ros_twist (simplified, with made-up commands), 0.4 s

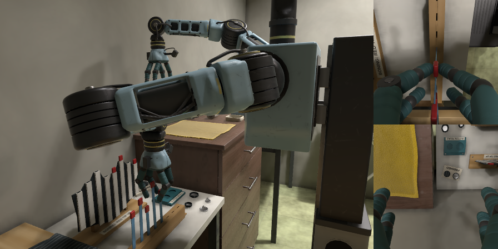R 564 -216 394, 0 0 -100, 0 100 0, 112, tips 19 -66 131, 19 66 131, -19 66 131, -19 -66 131. L 366 127 93, 0 0 -100, -100 1 0, 4, tips 19 10 131, 19 -10 131, -19 -22 131, -19 23 131. Base. Camera -53 731 449, 45 -87 -21, -89 -46 -2

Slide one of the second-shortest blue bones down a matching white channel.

right_twist: {linear: {x: 0.000, y: 0.000, z: 0.000}, angular: {x: 0.00, y: 0.00, z: 0.00}}
right_gripper: {position: 0.112}
right_thumb: {thumb_x: 0.000, thumb_y: 0.000, thumb_z: 0.000}
right_index: {index_x: 0.000, index_y: 0.000, index_z: 0.000}
right_middle: {middle_x: 0.000, middle_y: 0.000, middle_z: 0.000}
right_ring: {ring_x: 0.000, ring_y: 0.000, ring_z: 0.000}
left_twist: {linear: {x: 0.000, y: -0.001, z: 0.024}, angular: {x: 0.00, y: 0.00, z: 0.00}}
left_gripper: {position: 0.000}
left_thumb: {thumb_x: 0.000, thumb_y: -0.003, thumb_z: -0.001}
left_index: {index_x: 0.000, index_y: 0.008, index_z: -0.004}
left_middle: {middle_x: 0.000, middle_y: 0.000, middle_z: 0.000}
left_ring: {ring_x: 0.000, ring_y: 0.000, ring_z: 0.000}
cmd_vel: {linear: {x: 0.000, y: 0.000}, angular: {z: 0.000}}
